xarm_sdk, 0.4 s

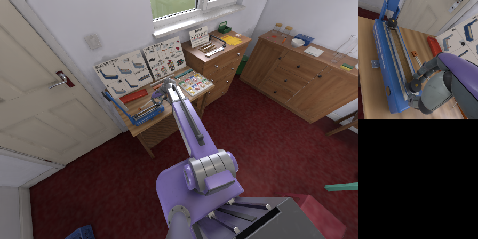R 676 24 87, -2 0 -100, 58 82 -1, 33, tips 15 24 122, 23 72 123, 6 72 123, -9 31 78, -18 32 69. Base. Camera 20 141 831, 49 -23 -84, -43 -90 0
arm.set_servo_cartesian([676.1, 23.9, 87.3, -179.3, -0.7, 144.6])
arm.set_gripper_position(305)
arm.move_thumb(14.5, 23.6, 121.5)
arm.move_index(23.3, 72.0, 123.0)
arm.move_middle(5.8, 72.1, 122.9)
arm.move_ring(-8.7, 31.2, 77.9)
arm.move_little(-18.4, 32.2, 69.3)
base.move(0.0, 0.0, 0.0)

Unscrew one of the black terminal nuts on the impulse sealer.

arm.set_servo_cartesian([675.6, 24.5, 87.4, -179.7, 0.1, 92.9])
arm.set_gripper_position(310)
arm.move_thumb(14.6, 23.5, 121.6)
arm.move_middle(5.8, 72.0, 122.9)
arm.move_ring(-9.2, 31.4, 77.1)
arm.move_little(-17.5, 32.2, 70.6)
base.move(-0.1, -0.1, 0.0)
